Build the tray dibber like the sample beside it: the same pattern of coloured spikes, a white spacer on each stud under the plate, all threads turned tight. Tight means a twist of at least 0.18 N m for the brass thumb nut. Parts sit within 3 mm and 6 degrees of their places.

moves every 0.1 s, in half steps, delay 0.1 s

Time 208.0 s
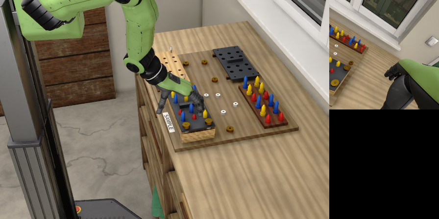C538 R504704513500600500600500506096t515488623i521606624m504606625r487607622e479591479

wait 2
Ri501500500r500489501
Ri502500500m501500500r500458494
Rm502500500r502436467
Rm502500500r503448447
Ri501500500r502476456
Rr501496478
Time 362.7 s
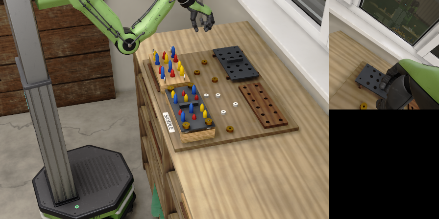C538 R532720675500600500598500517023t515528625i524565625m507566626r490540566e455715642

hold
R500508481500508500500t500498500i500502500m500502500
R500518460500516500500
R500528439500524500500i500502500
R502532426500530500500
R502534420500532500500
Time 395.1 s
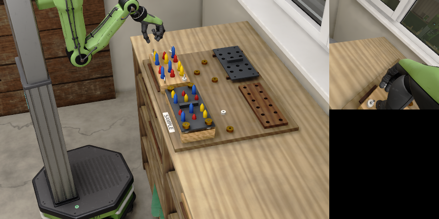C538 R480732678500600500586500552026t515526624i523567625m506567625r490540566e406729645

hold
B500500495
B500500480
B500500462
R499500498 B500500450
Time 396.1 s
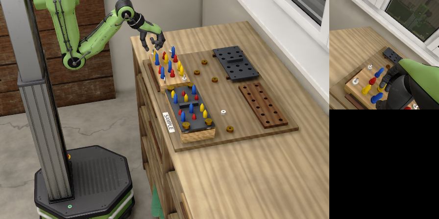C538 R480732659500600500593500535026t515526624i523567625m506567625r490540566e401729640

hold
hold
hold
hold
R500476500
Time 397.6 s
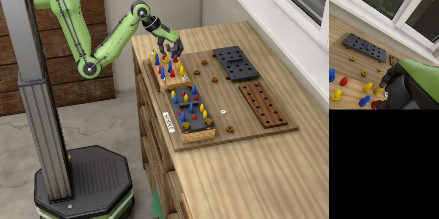C538 R503731634500600500598500483026t515526624i523567625m506567625r490540566e423725614

R562518429500536500500
R564518424499536498500
R567520419499536498500
R571520417499534498500
R571520417500532500500
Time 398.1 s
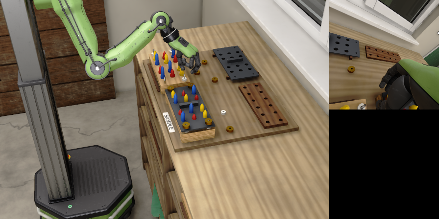C538 R521737613500600501588500452026t515526624i523567625m506567625r490540566e434718602

R571520417500530500500
R572520415500526500500
R570520416498522499500
R569522418499518498500
R564528424499512498500
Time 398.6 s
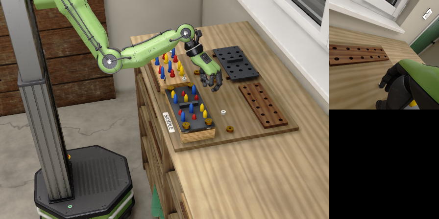C538 R539742593500600501576501435026t515526624i523567625m506567625r490540566e448709599

R557536432
R536544455
R515544481500494500500
R501528496
hold
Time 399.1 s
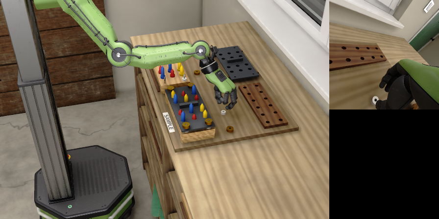C538 R547752583500600500575501434026t515526624i523567625m506567625r490540566e454705600

R498500501
hold
R500502500
R498510501500498500500
R499518502
R499526502500496500500
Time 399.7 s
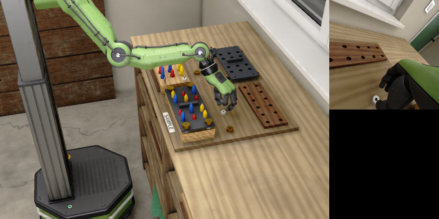C538 R547754583500600500576500435026t515526624i523567625m506567625r490540566e454705600

R501528502500494500500
R500528500
R500522500500496500500
hold
Rm500501500
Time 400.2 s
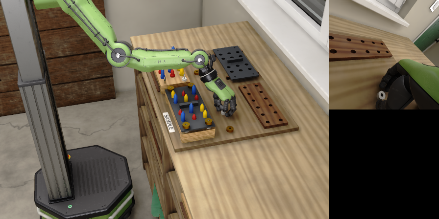C538 R547760583500600500578500438026t515526624i523567625m506567625r490540566e454706601

R498504501i501501500
hold
Rt500503500i500497500m500496500
Ri500496500
Rt500503500m500495500
Rt500503500i500495500m500495500
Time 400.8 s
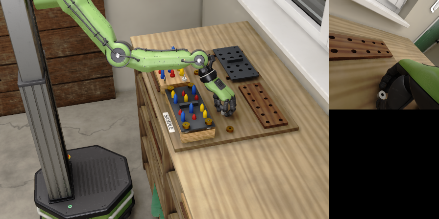C538 R547760583500600500578500438021t515528624i524565625m506563625r490540566e453706601

Rt500503500i500495500m500495500
Rt500504500i500495500m500495500
Rt500504500i500495500m500495500
Ri500494500m500495500
R498504501t500499500i500494500m501500500
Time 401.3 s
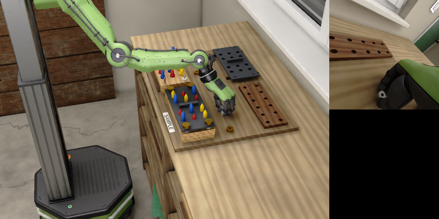C538 R547760583500600500578500438012t515531624i524559626m506557626r490540566e453706601

Ri500493500
Ri499493499m500501499
Rt500505499i499497499m499497499
R498502501t501509498i499498498m499495499r500500497
R498488501500504500500
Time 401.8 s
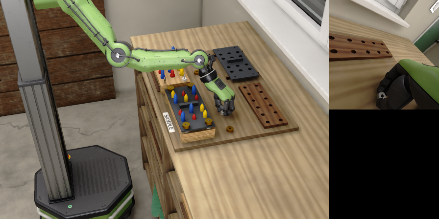C538 R547759583500600500578500438010t515531624i524556626m506557626r490540564e453706601

R498466501500506500500r500500497
R500438500500508500500t501506499r500500497
R501418502500512500500t500506499i499497499r500500497
R497404505500514500500
R488404510500512500500r500501498
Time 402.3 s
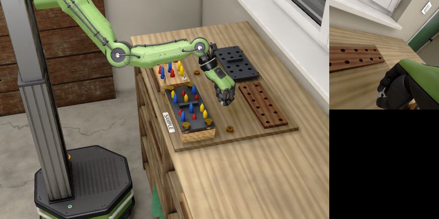C538 R546740584501600500572500430010t515532624i524556625m506557626r490540560e454704598

R462428526500508500500
R436456545501504502500
R419480556501500502500
R412494561501494502500
R413504563501490502500
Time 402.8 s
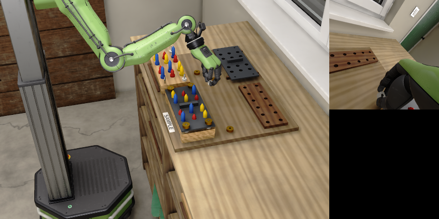C538 R528731597501600500572499430010t515532625i524556625m506557626r490541559e444709595

R413504564501484502500
R413504564501480502500
R413504564501476502500
R413504564501472502500
R415504564501468502500
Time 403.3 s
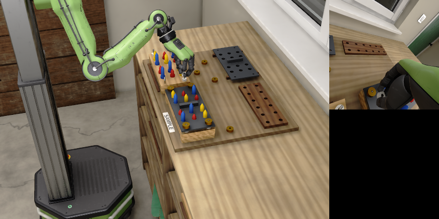C538 R504731613501600499585499447010t515532625i524556625m506557626r490541559e427718595

R422514560501466502500
R434528550502468501500t499506499i500498500m500496498
R458540534502476501500
R482544516500484500500
R495532506500492500500t499505498m500497498
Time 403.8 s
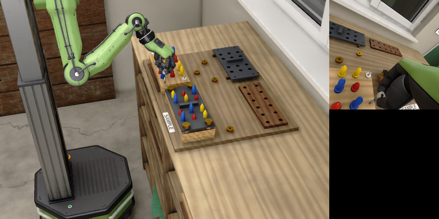C538 R492739621500600500594500467010t515531625i524556626m506557626r490541559e410722597

Ri499499499r500500501
hold
Rt500505499
R501500502500500500500
R501504504500498500500
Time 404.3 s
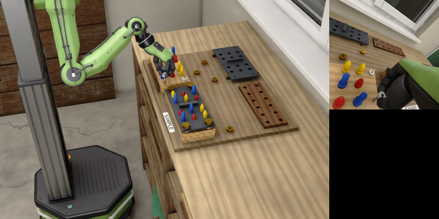C538 R492740622500600500594500467010t514531624i524556625m506557625r490541560e409722597

R504508505500496500500
R501512504
R501512502500498500500
hold
hold
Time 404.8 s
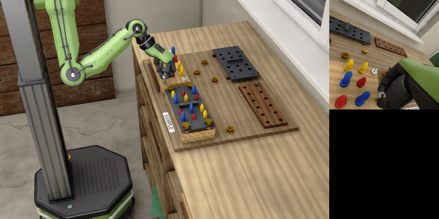C538 R493742622500600500595500469010t514531625i524556625m506557625r490541560e408722598

hold
R500514500500498500500
R500526500500496500500
R500530500500494500500
R501526502500494500500
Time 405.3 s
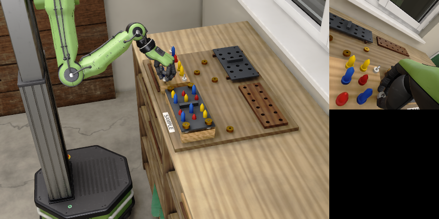C538 R493747622500600500596500472010t514531625i524556625m506557625r490541560e406722598

R500518500
hold
hold
hold
R500500500
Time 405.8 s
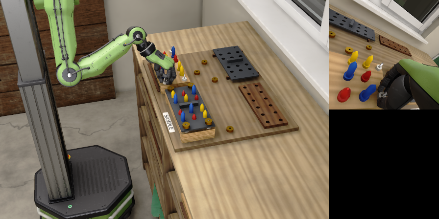C538 R493749622500600500596500473010t514531625i524556625m506557625r490541560e405723598

Rt501504499m500497499
Rt500501500i500499500m500499500
Rt500499500i500501500m500501500
Rt500498500i500502500m500502500
Rt500496500i500504500m500504500
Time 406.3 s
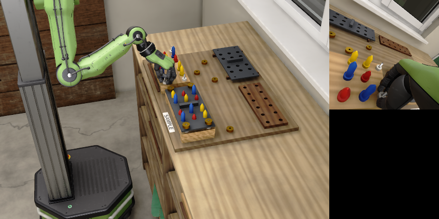C538 R493749622500600500596500473013t514530625i524557625m506558625r490541560e405723598

Rt500495500i500505500m500505500
Rt500494500i500509500m500508500r500499503
Rt500495500r500499504
Rr500499504
Rt501499500r500500503
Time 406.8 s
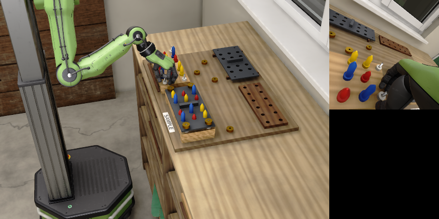C538 R493749622500600500596500473028t514523625i524567625m506567625r490540564e405723598

R500496500t501502500
R500482500500502500500t500503500
R500464500500506500500r500500501
R501450502500508500500
R501442502500510500500
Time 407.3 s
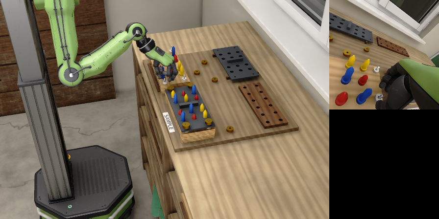C538 R493742622500600500595500470026t515526625i524567625m506567625r490540566e408722598

R500442500500510500500
R500450500500510500500
R500472500
R500490500
hold
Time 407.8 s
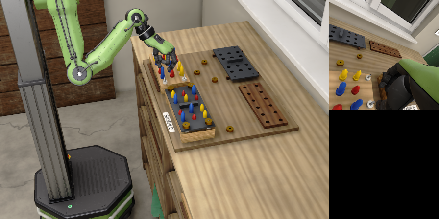C538 R493732622500600500593500463026t515526625i524567625m506567625r490540566e415722598

hold
B500500501
B500500511
B501500528
R501500502 B501500541
B501500542
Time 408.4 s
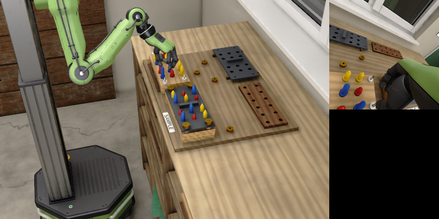C538 R495732628500600500595500469026t515526625i524567625m506567625r490540566e420722601

B501500530
hold
hold
hold
hold
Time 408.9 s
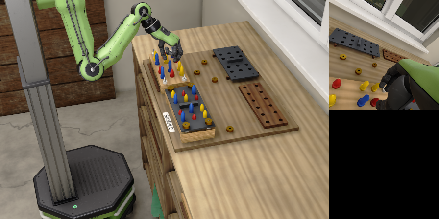C538 R498732637500600500597500475026t515526625i524567625m506567625r490540566e424722604

hold
hold
R500478500500504500500t500494500i500506500m500507500
R504458501500506500500t500485500i500515500m500515500
R527464513500500500500t500478500i500522500m500522500
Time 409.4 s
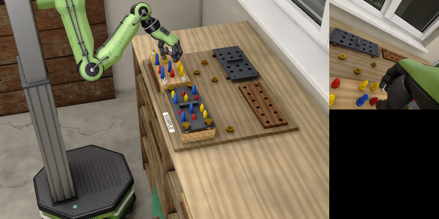C538 R498729637500600500596500473032t515523625i524570626m506571625r490540566e427722605

R552484526500492500500t500476500i500524500m500524500
R566502532498486501500
R573514532498482501500
R573518532498482501500
R571518533498482499500
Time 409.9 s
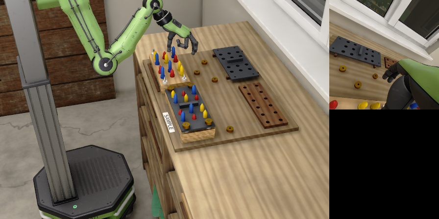C538 R515728645499600499599500485085t514497625i524597626m506597625r490540566e439721617

R571518533498482499500
R571520535498482499500
R571520535498482499500
R571518533496482499500
R571518533498484499500
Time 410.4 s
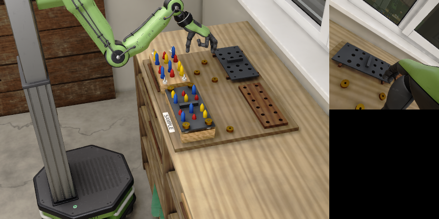C538 R535733654500600496600501502086t514497625i524597626m506597625r490540566e450718628

R573518532498486499500
R571520533498486499500
R571518533498486499500
R571518533498486499500
R573518532498488499500
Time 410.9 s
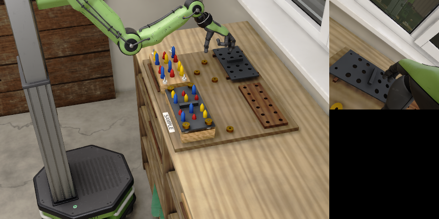C538 R554738662500600493599501515086t514497625i524597626m506597625r490540566e463709638

R573520532499490498500
R566524530499490498500
R544532520
R522536510501496498500
R507526502
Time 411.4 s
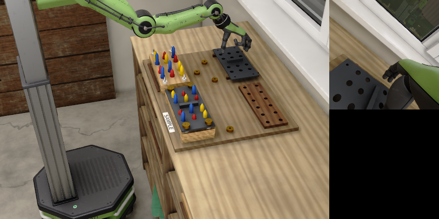C538 R568745669501600492597501522086t515497625i524597626m506597625r490540566e474697645

R502508499
hold
hold
R499508498
R499516496500502500500
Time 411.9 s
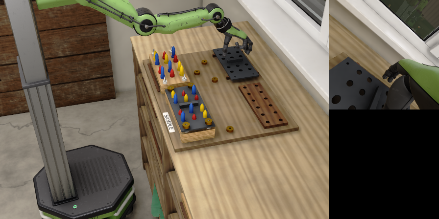C538 R568748669502600492597500523086t515497625i524597626m506597625r490540566e474697645

R498524494
R499528496500500500500
R500526500
R501520502
R501510502
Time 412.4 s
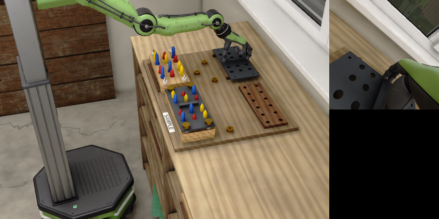C538 R568754668502600493597500522086t515497625i524597626m506597625r490540566e474696646

R500504500
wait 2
Rt500503500i500497500m500496500
Ri500496500m500495500
Rt500503500i500496500m500495500
Rt500503500i500496500m500495500
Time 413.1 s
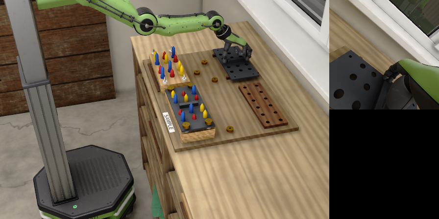C538 R568755668502600493597500522079t515499625i524594626m506594625r490540566e474696646

Rt500503500i500496500m500495500
Rt500503500i500496500m500495500
Rt500503500i500496500m500495500
Rt500503500i500496500m500495500
Rt500498500i500496500m500495500
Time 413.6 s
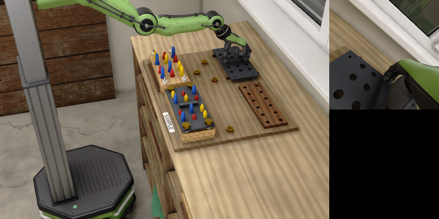C538 R568754668502600493597500522068t515503625i524588626m506586625r490540566e474696646

Ri500496500m500495500
Ri500495500m500501500
Rt500498500i500495500m500501500
Ri500495500
Ri499500500m500499500
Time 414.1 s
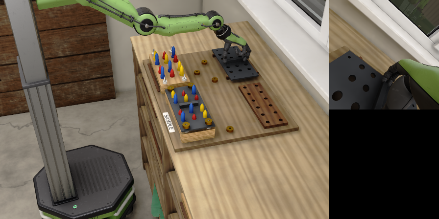C538 R568754668502600493597500522069t515500625i524583626m506584625r490540566e474696646

Rt501509501i499497500m500495499r500500499
Rt501518500i499493499m500491498r500500497
R500498500t501523500i500490499m500490498
R500486500i500489499r500500497
R500470500t501520499i499484499m500493499r500500497
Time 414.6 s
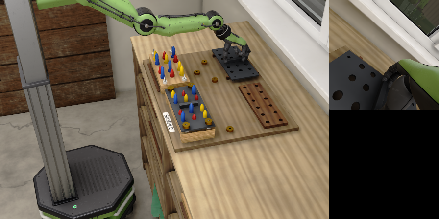C538 R568754668502600493597500522059t514506625i525585625m506575624r490540563e474697645

R501452502t502519498i498481498m500497500
R500438500500502500500t503519498r500500497
R498424499i497480498r500500497
R491418499500502500500
R471426494500502500500r500501497
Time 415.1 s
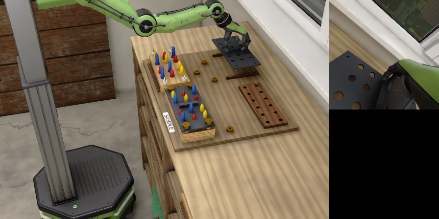C538 R568737668502600492598500521058t514506624i524585625m506573624r490540559e473697644

R444444488500504500500
R424470484
R415490482498502501500t503520499m501501501r500501499
R413500481
R413502483
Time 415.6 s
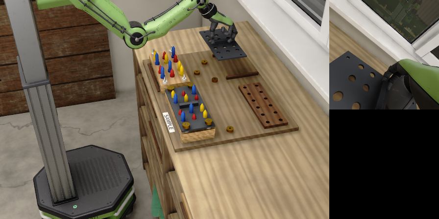C538 R548729663502600492598499519058t514506625i524585625m506573624r490542556e461710638

R413502483498500501500
R413502481
R411500481498498501500
R413500483
R413502483499498502500
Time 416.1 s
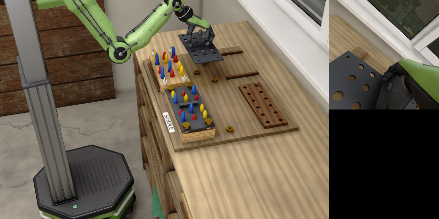C538 R523729658503599490598499520058t514506625i524585625m506573625r490542556e444721631

R413502483499498502500
R413502481498498501500
R415502482498498501500
R424502484
R438502488499498502500t504520499r499501500
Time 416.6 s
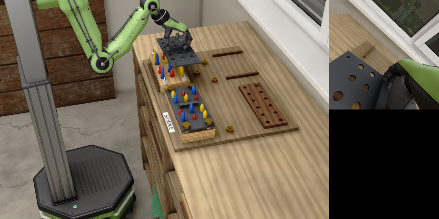C538 R501730653503599489598499521058t514506625i524585625m506573625r490542556e428726623

R456506493
R472512496
R487510498500498500500
hold
R500498500500500500500
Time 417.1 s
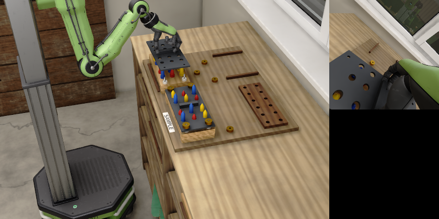C538 R496732652503599489597500523058t515506625i524585625m506573625r489543556e421727620

hold
R501500502
R502508499502504501500
R505514496504508501500
R505520496504506501500
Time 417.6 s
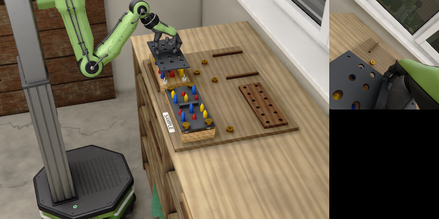C538 R496734651502600491598500519058t516506625i524585625m506573625r489543556e420727620

R502522499
R498522501
R498520501500498500500
hold
R500502500
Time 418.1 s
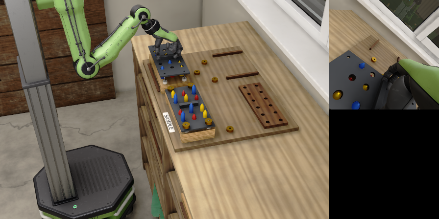C538 R496739651502600491598500519058t516506625i524585625m506573625r489543556e417727619

hold
hold
R500508500
R499516498502502499500
R498520499
R498520501500500500500
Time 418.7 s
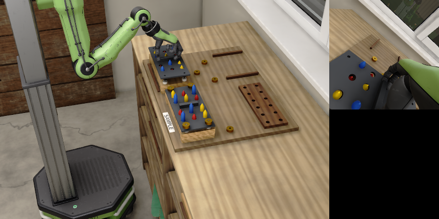C538 R496742651502600492598500519058t516506625i524585625m506573625r489543556e415727618

R500520500500498500500
R500518500500498500500t501520499
R498512501
hold
Ri497484498
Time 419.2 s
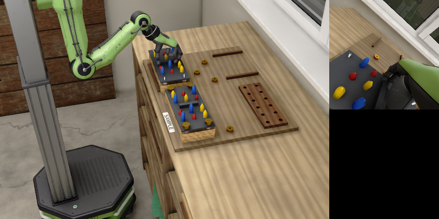C538 R496745651502600492598500520058t515506625i524585625m506573625r489543556e413727617

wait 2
Rt501515500i498485499
Rt501505500i500495500
Rt500499500i500501500m500501500
Rt500498500i500502500m500502500
Rt500497500i500503500m500504500
Rt500496500i500504500m500505500
Rt500494500i500508500m500519500r500498504
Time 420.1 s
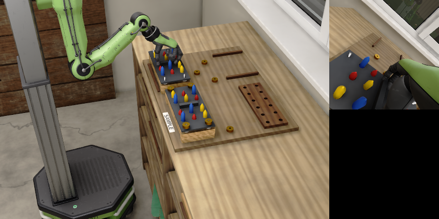C538 R496745651502600492598499520065t515503625i524589625m506576625r489543556e413727617

Rt500498500i499508500m500521500r500499505
Ri499507500r501499505
Rt500502500m500503500r501499505
Rr500499505
Ri500498500r500499504
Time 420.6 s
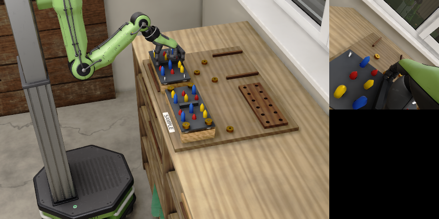C538 R496746651502600492598500520080t515501625i523597625m506594625r490541564e413727617

Rt500505501i500496501m500497501
Rt501513500i500492501m500494500r500500498
R500498500t501517500i500490501m500492500r500500497
R500486500500502500500
R502468499500504500500t500509500i500493500m500496500r500500497
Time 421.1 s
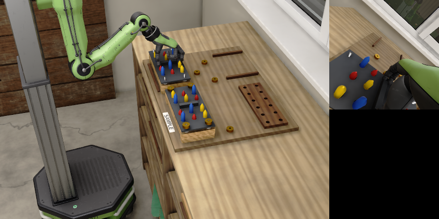C538 R496744651502600492598500519064t515510625i523591626m506586625r490541563e413727617

R504456499504512501500t500506500r500500497
R502454499509520501500t500503500i500496500m501500500
R502454499511522501500t501502500i500498500m500501500r500501497
R500460500511520501500t502501500m500502500r500501499
R500474500506512500500t502500500i499499500m500502500r500501500
